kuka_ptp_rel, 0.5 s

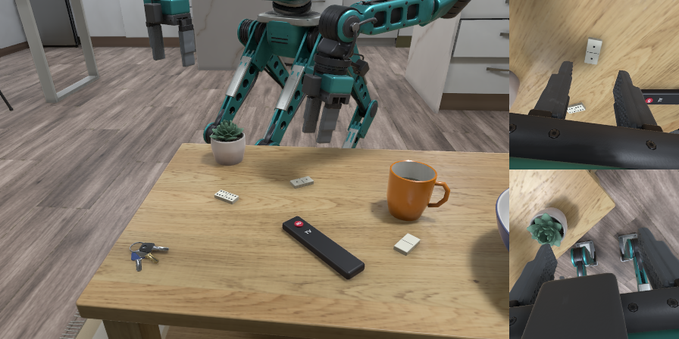R joints 71 9 -82 76 -109 90 -113, 473 10 242, 0 0 -100, 0 -100 0, 94. L joints 5 53 -22 102 51 -75 -3, 389 345 118, 15 -8 -99, 44 90 0, 47. Torso joints 13. Camera 1003 710 428, -66 -57 -49, -65 76 -2

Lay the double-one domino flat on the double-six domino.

L: PTP_REL {A1 4.24, A2 -7.83, A3 -5.00, A4 -12.23, A5 -4.84, A6 5.14, A7 -4.09}
